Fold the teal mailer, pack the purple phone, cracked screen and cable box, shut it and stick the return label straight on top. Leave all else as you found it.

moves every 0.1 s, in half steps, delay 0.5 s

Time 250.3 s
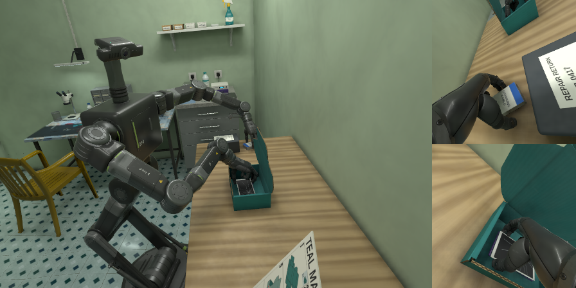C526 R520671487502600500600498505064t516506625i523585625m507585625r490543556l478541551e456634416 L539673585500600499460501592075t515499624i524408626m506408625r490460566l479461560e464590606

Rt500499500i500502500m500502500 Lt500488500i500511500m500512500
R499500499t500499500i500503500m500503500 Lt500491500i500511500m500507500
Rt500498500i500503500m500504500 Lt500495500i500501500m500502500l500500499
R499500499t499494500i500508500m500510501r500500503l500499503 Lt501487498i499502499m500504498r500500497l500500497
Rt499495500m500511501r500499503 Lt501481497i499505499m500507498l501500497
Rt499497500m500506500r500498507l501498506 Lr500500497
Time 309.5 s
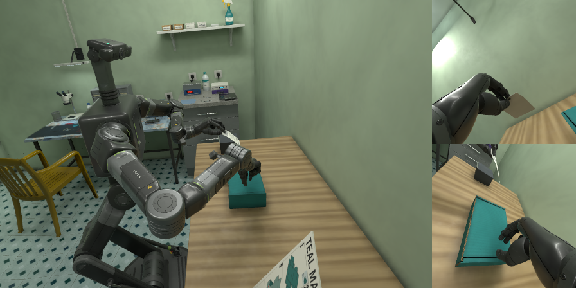C526 R520647454505599511540488591020t515529624i523564626m506564626r490540566l478539560e461608367 L499624524588547504453588497000t515457624i524447625m506446625r490458556l478458551e430615599

L532516403t501488496i497510497m500507497r500499499e541520409
L534516405500504500500e535518409
L531514410e528512413
L519508443
hold
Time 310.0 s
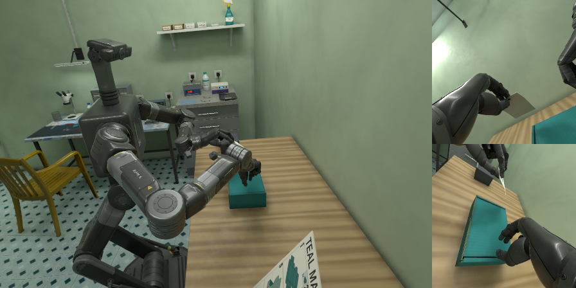C526 R520648454505599511540488591020t515529624i523564626m506564626r490540566l478539560e461609367 L509629498588547502453588498000t515457624i524447625m506446625r490458556l478458551e448624576

L499498501
L497498506500502500500
L497498503
hold
hold
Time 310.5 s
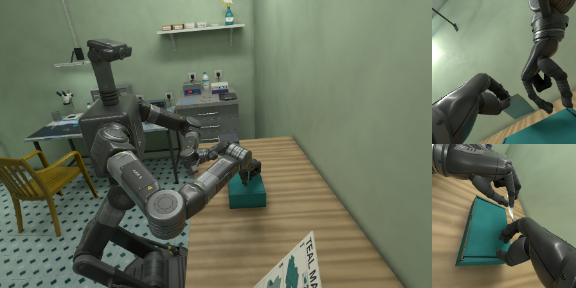C526 R520648453505599511540488591020t515529624i523564626m506564626r490540566l478539560e461608367 L517633476588547500453588500000t515458624i523448626m506446625r490457556l478458551e456628555

hold
L496496501
hold
hold
hold
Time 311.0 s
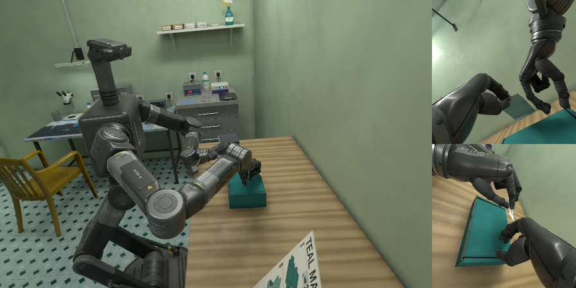C526 R520648454505599511539488591020t515529624i523564626m506564626r490540566l478539560e461608367 L517633476588547500453588500000t515458624i523448626m506446625r490457556l478458551e456628555

L489524500
L482548499
L476554499500502500500
L476544502e487518499
L476538502e490516499
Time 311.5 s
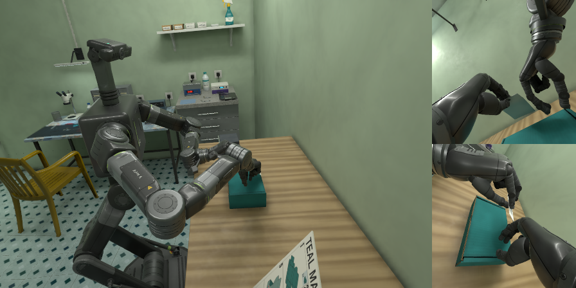C526 R520648454505599511540488591020t515529624i523564626m506564626r490540566l478539560e461608367 L517633476588547500453588500000t515458624i523448626m506446625r490457556l478458551e456628555

L477536503e490516496
L479536502
L482532502
L484530502
L489526500
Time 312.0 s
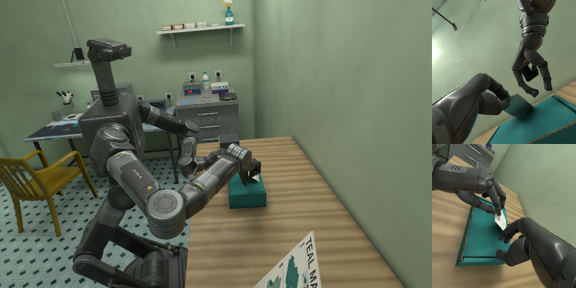C526 R520648454505599511540488591020t515529624i523564626m506564626r490540566l478539560e461608367 L512644475588547499453588501000t515458624i523448626m506446625r490457556l478458551e452632555

L493514502
L496506501
hold
L499498501
hold
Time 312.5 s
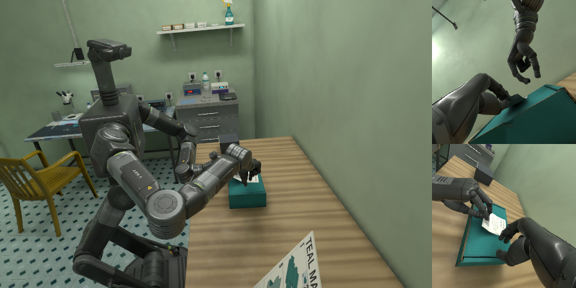C526 R520648454505599511540488591020t515529624i523564626m506564626r490540566l478539560e461608367 L508652475588547499453588501000t515458624i523448626m506446625r490457556l478458551e449637554

R503500517497496500500 L499496501496498499500
R511506544493492502500 L496498501490494499500
R519510566492488503500 L496498501489492500500
R522510575489486503500 L497498503
R522510575489486503500 L497498503497498500500
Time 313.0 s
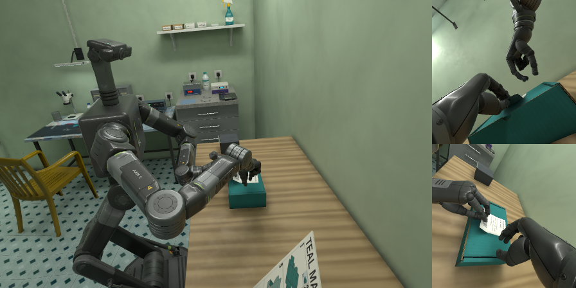C526 R520648454505599511540488591020t515529624i523564626m506564626r490540566l478539560e461609367 L508654475588547499453588501000t515458624i523448626m506446625r490457556l478458551e448638554

R521510573489486503500
R515508556492490503500
R506502531494494500500
R500498508499498499500
hold
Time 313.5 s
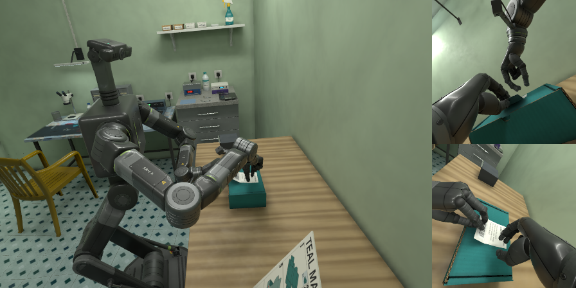C526 R524650466502600505532495595020t515529624i523564626m506564626r490540566l478539560e470611377 L507654475588547499453588494000t515458624i523448626m506446625r490457556l478458551e447640552

hold
hold
R497498503
R496498504 Lt501488495i498508496m499507495
hold
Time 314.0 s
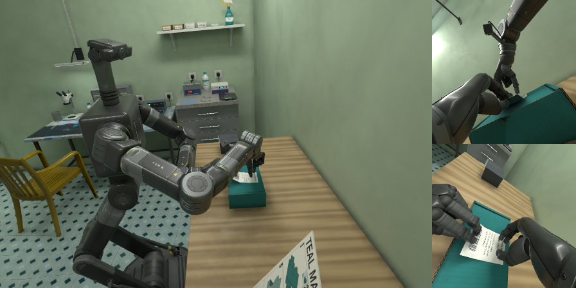C526 R527652475500600500526500597020t515529624i523564626m506565626r490540566l478539560e478611390 L507654475588547500453588493000t514458624i523448626m506446625r490457556l478458551e447640552

hold
R497498503
hold
hold
R499506501
